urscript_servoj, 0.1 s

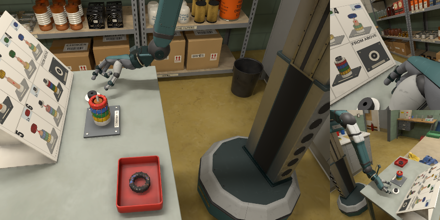R joints 18 97 70 -50 68, 695 -171 47, 76 34 -56, 41 -91 0, 42, tips 15 8 125, 15 86 125, 6 44 74. Torso joints 966. Camera 746 594 614, -26 -67 -69, -93 36 0
servoj([0.3186, 1.6991, 1.2174, -0.8813, 1.1888])
rq_move(143)
set_thumb([0.015, 0.008, 0.125])
set_index([0.015, 0.086, 0.125])
set_middle([0.006, 0.044, 0.074])
set_torso([0.966])

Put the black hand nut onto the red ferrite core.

servoj([0.3069, 1.7371, 1.1433, -0.8448, 1.1858])
rq_move(154)
set_thumb([0.015, 0.012, 0.125])
set_index([0.016, 0.081, 0.125])
set_middle([0.006, 0.043, 0.074])
